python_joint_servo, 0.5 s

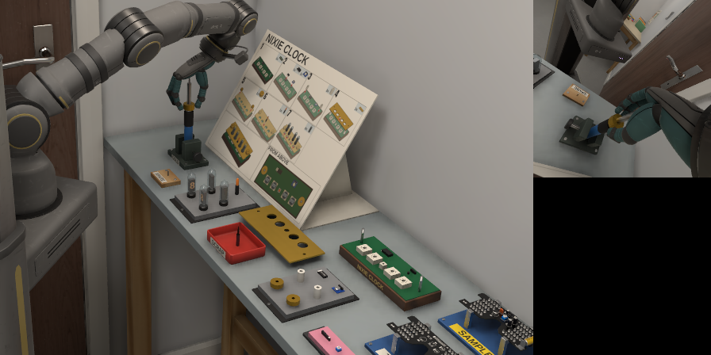R joints 44 57 33 49 -3 108 -137, 464 -183 936, -1 0 -100, -50 87 0, 26, tips 13 20 104, 20 59 105, 5 59 105. Torso joints 510. Camera -1170 -741 1659, 87 20 -46, 25 -97 6
arm.servo_j([0.772, 0.998, 0.579, 0.857, -0.060, 1.889, -2.399])
arm.gripper.move(0.026)
arm.move_thumb(0.013, 0.020, 0.104)
arm.move_index(0.020, 0.059, 0.105)
arm.move_middle(0.005, 0.059, 0.105)
torso.move(0.510)

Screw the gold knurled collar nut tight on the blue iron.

arm.servo_j([0.863, 0.911, 0.576, 1.016, 0.061, 1.716, -2.208])
arm.gripper.move(0.018)
arm.move_thumb(0.012, 0.021, 0.105)
arm.move_index(0.020, 0.051, 0.105)
arm.move_middle(0.005, 0.052, 0.105)
